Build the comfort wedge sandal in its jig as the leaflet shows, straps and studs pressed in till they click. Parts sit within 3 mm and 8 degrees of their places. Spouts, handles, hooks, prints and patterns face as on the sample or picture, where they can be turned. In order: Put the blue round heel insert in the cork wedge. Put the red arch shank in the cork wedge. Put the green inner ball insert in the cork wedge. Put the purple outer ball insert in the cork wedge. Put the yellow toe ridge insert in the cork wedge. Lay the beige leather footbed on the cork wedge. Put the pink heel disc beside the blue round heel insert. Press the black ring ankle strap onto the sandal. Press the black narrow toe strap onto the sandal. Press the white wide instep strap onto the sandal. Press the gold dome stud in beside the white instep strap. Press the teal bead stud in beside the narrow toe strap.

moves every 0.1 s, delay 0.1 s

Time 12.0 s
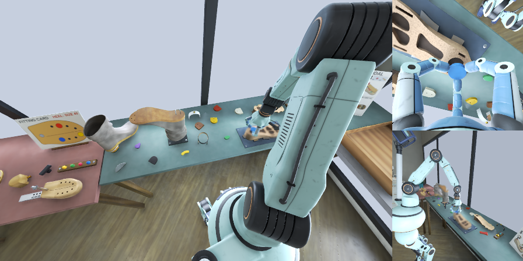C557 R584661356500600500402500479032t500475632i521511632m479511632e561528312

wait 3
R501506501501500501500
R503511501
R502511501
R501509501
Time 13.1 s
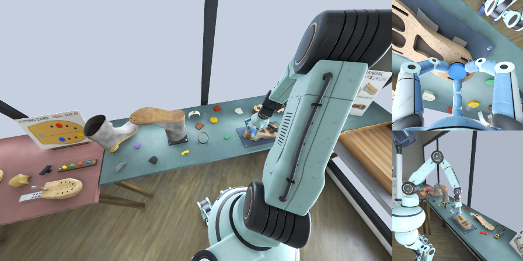C557 R585666356499600501402499479032t500475632i521511632m479511632e563530314

hold
hold
Ri500500499m500500499
R500501500t500498500i502501500m498501500
Rt500495500i504502500m496502500
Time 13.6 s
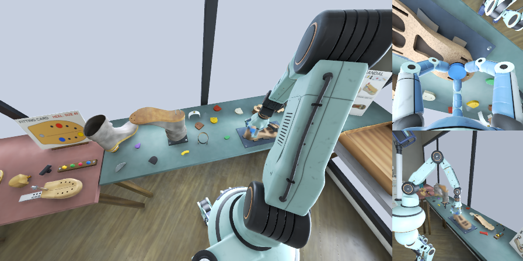C557 R584666356499600501402499479032t500475632i521511632m479511632e563530314

Rt500493501i506504500m494504500
Rt500493502i506504501m494504501
Rt500495501i506504501m495504501
Rt500496501i504503501m496503501
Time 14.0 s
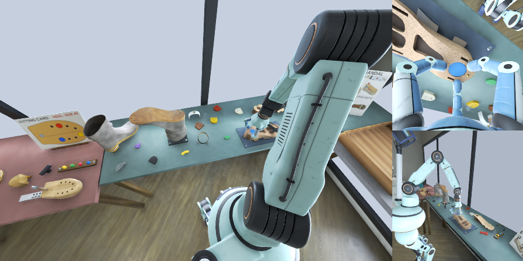C557 R585666356499600501402499479044t500469632i526514632m474514632e563530314

Ri503503501
Rt500502500i499500500m501499500
Rt500505499i495497499m505497499
Ri494497499m506497499
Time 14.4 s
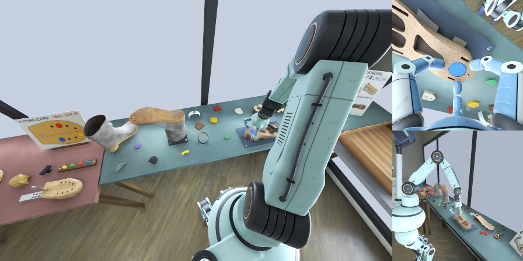C557 R585666356499600501402499479050t500466633i528516632m472516632e563530314

hold
R500497500t500507497i492495496m508495496
R501491500t500512495i486492492m514492492
R508486503t500515494i484490491m516490491
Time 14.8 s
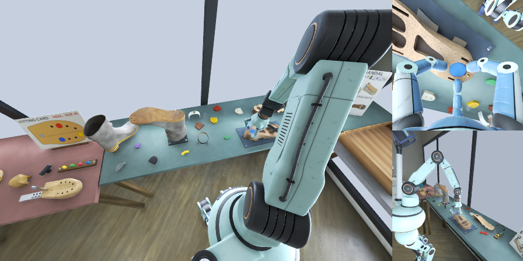C557 R584666356499600501402499479036t500472631i522513630m478513630e563530314

R519484509500501500500t500497503i506503505m494504505
R532488514500503500500
R541495518500505500500
R530500513
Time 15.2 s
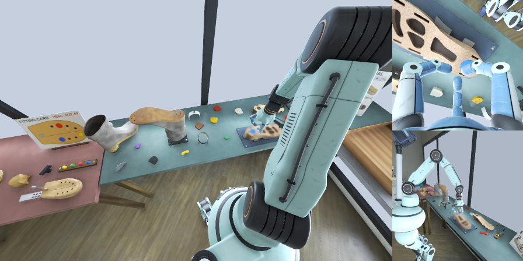C557 R593660360499600501402499481027t500477631i518510630m482510630e566529312

hold
Ri501501500m499500500
R499500500500500500500
R503500501
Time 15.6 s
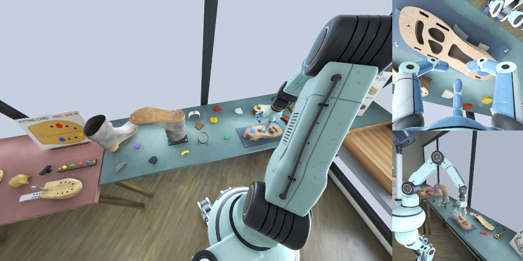C557 R600660363499600501401499484037t500473632i523513633m477514633e570532314

R508499503500501500500
R523500509500503499500
R542503518500505499500
R554505523500506500500
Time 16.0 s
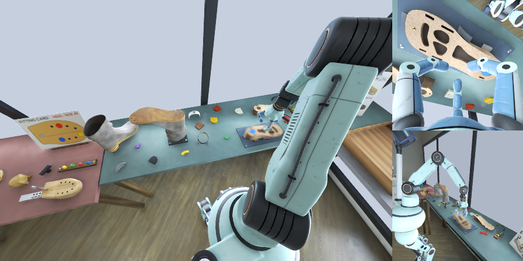C557 R605659365499600501401500486038t500473632i523514633m477513633e572534315

R557506525500506500500
R555506524500506499500
R554506523500506499500
R551507522500506499500
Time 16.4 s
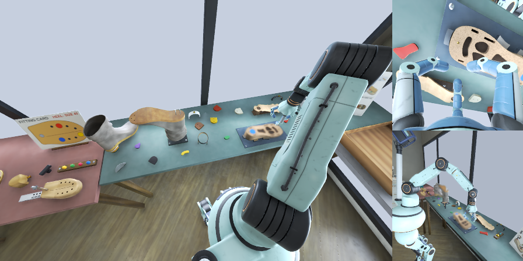C557 R628662375499600500400499495038t500473632i523514633m477513633e586547320

R545509520501505499500
R536510516501504499500
R528511512
R518510508501502499500
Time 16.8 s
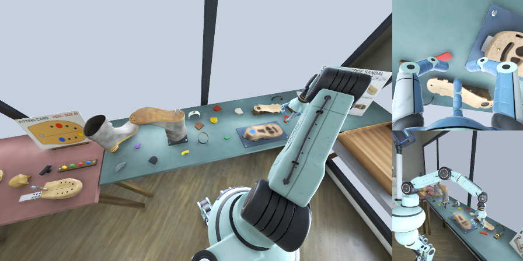C557 R648665383500600500400500502038t500473632i523514633m477513633e597565324

R509509504
R503506502
R501502501500500500500
hold
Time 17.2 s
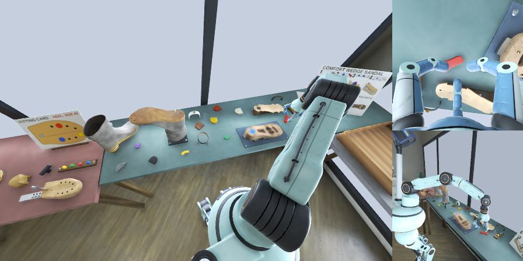C557 R653669385500600500400500504038t500473632i523514633m477513633e601572325

hold
hold
R499507500500502500500
R499515500500503500500
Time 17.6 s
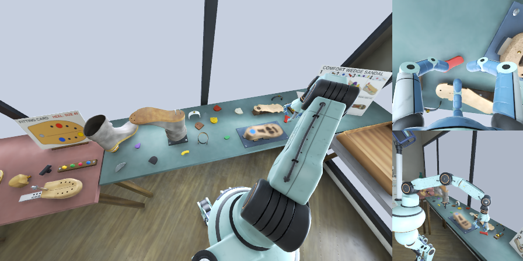C557 R653669385500600500400500504038t500473632i523514633m477513633e601573325

R500522500500503501500
R500524500500503501500
R500520499500502500500
R500512500
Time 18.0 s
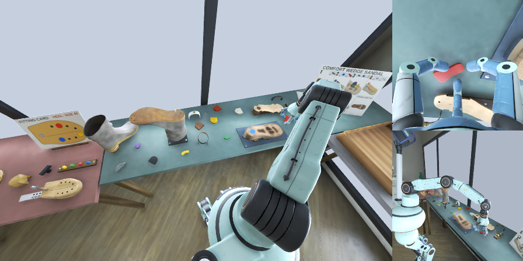C557 R653679385499600500400499509038t500473632i523514633m477513633e602579326

R500505500
hold
hold
R500500500t500505500i496498500m504498500
hold
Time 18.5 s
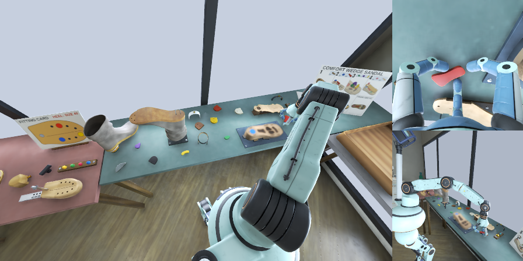C557 R653680385499600500400499509037t500474632i523513632m477513632e602580326

R500499500i496498500
Rt500503500i496498500m504498500
Ri496498500m504498500
R500500500t500503500i496497500m504498500
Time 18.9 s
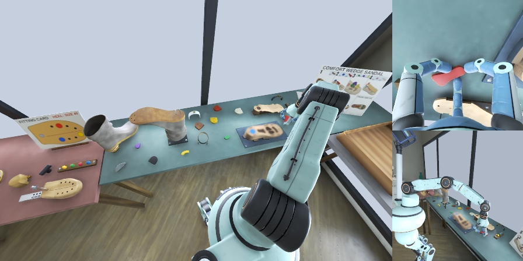C557 R653680385499600500400499509026t500479632i518511632m482511632e602580326

Rt500503500i496497500m504498500
Rt500499500i499499500m501499500
Rt500500499i498499498m502498498
hold
Rt500503499i497498498m503498498
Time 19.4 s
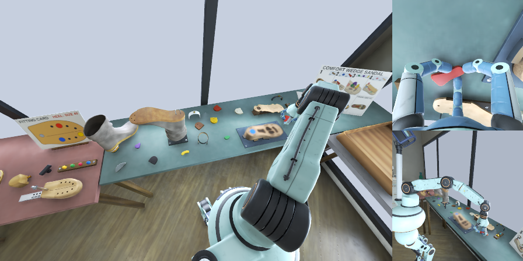C557 R653680385499600500400499509023t500479632i516509632m484510632e602580326

Ri497499499m503498499
R500499500
R499494500
R497487499500501501500
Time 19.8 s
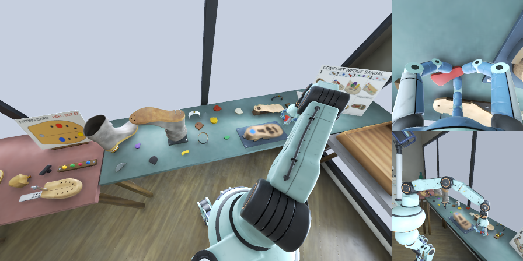C557 R653680385499600500400499509023t500480633i516509632m483510633e602580326

R489481494499504503500
R479478489498508505500
R468480485498512507500
R460484482497515509500
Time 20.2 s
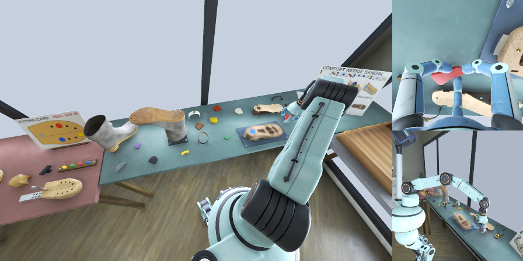C557 R648673383496600499401496515022t500480633i515509632m483510633e600571325

R457486480495517510500
R456488479494517511500
R455489479493517511500
R455489479493516510500i499499500m503497498
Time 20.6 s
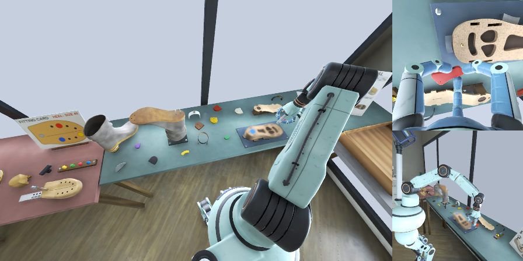C557 R630666374481598497409484539022t500480633i515509632m483510633e594557322

R455489479492516510500
R456491479492516510500
R459493481492515510500
R464496483492513508500
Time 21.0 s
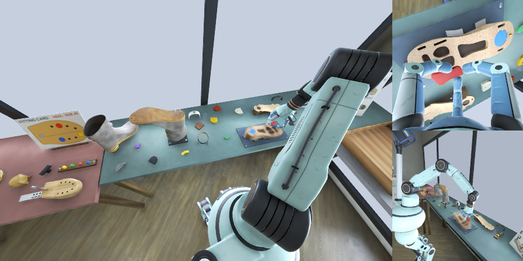C557 R610662365466594493424478562022t500480633i515509633m483510633e588547319

R471502487494510506500
R478507491496506505500
R486509494497503503500
R492508497
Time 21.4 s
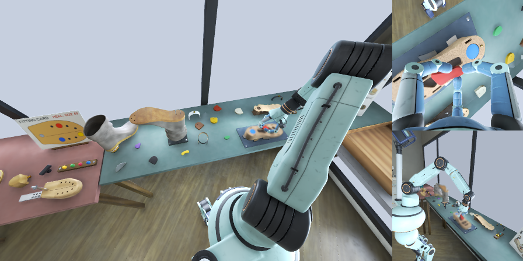C557 R597662359457590491437477574022t500480633i515509633m483510633e585544319

R497505499
hold
hold
hold
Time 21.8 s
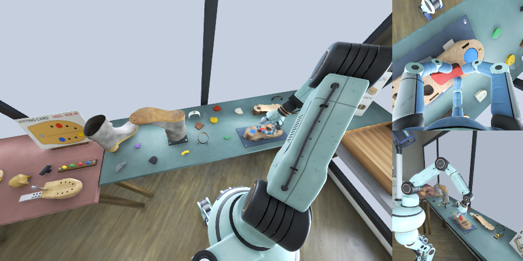C557 R595664359456589490438477575022t500480633i515509633m483510633e584545319

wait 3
R500503500502499499500
R500506499503499497500
R499507499503499497500
R499506500
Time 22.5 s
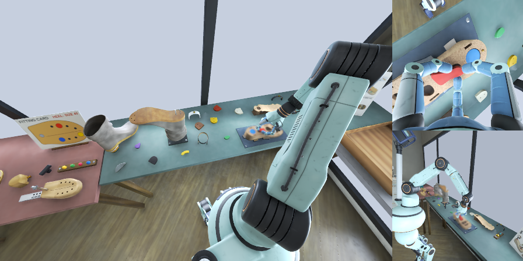C557 R595666358458590492436477574022t500480633i515509633m483510633e584545319

R500504500
hold
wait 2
Rt500501499i500499500m502498499
Rt500500501i499500500m501500500
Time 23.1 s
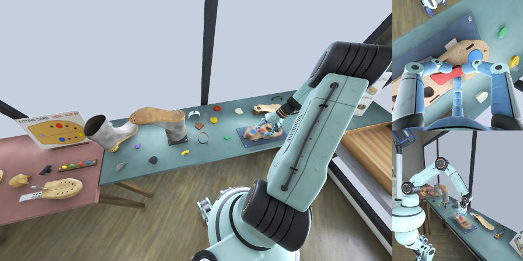C557 R595667358459591493436477573022t500480633i515509633m483510633e584545320

Rt500498500i502501500m498501500
Rt500495500i504502500m496502500
Rt500493501i507504500m494503500
Rt500494501i505503500
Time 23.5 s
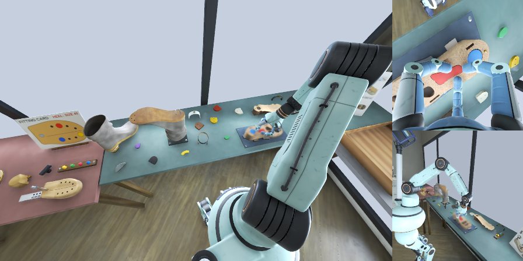C557 R595667358459591493436477573025t500478632i517510633m482511633e584545320

Rt500495500
hold
hold
Rm499500500
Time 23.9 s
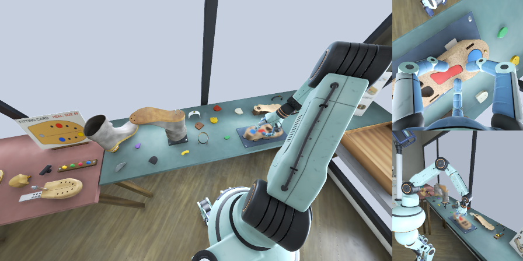C557 R595667358459591493436477573036t500472632i522513633m478513633e584545320

hold
Rt500500501
Rt500501501
R501497500t500499501i502501500m497502500
R503491501m498501500
R500487500500501498500t500499500m499501500
R491486499500502496500t500501500
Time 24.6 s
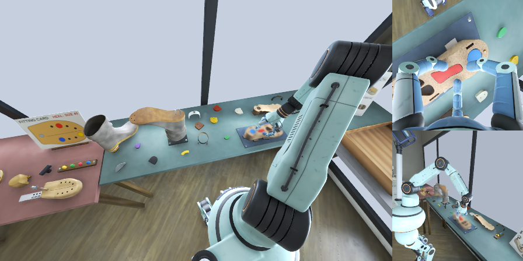C557 R595666358459591493436477573039t500471633i523513633m476514633e584544319

R478489498500503494500
R465495497499505491500
R456500496499508489500
R452503496500509488500
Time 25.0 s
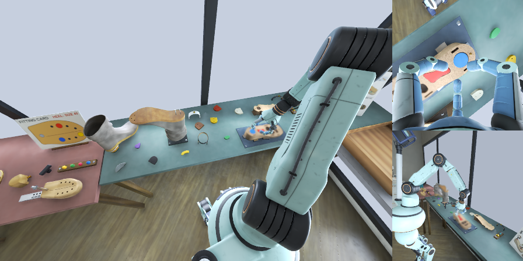C557 R587661358467594494438483577039t500472633i524514633m476514633e575536316

R450504496500510487500
R449505496500511487500
R452506495500510489500
R457506495500510490500
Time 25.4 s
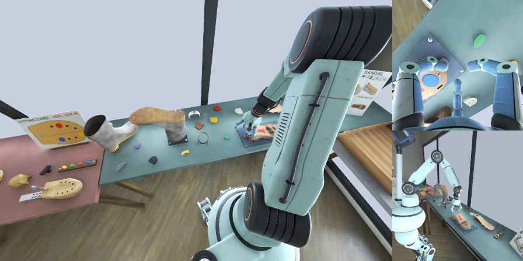C557 R566663356485599498448494585039t500472633i524514633m476514633e557529314

R465506496501509492500
R472508495501508493500
R482508496501506496500
R491508498500504498500
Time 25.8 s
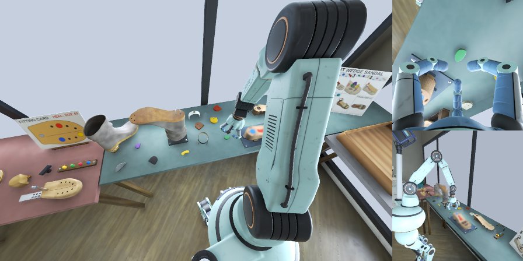C557 R550666354498600500460499591039t500472633i524514633m476514633e545528313

R497506499
R499503500
hold
R500500500
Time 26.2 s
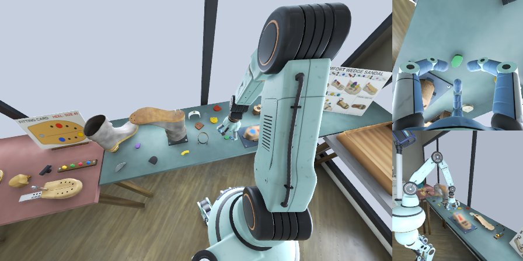C557 R547669354500600500463500593039t500472633i524514633m476514633e543529314

hold
hold
R500507500500498500500
R500515501500497500500
R500522502500497501500
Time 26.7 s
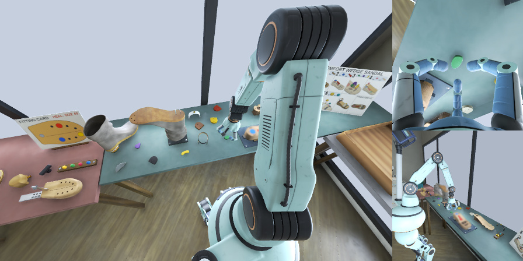C557 R547672354500600500461500592039t500472633i524514633m476514633e544531317

R500525501500497501500
R500520500
R500512500
R500505500
